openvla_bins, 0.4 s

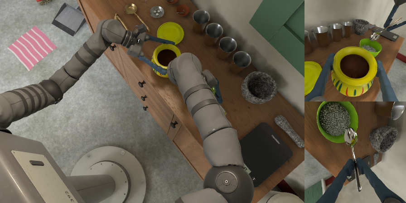R 232 -2 863, 56 35 75, 75 -60 -28, 7. L 61 -179 967, 88 34 33, -26 93 -27, 115. Camera 1772, -1 -28 -96

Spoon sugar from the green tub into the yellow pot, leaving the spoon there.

126 133 150 118 141 124 0 128 128 128 128 128 128 220
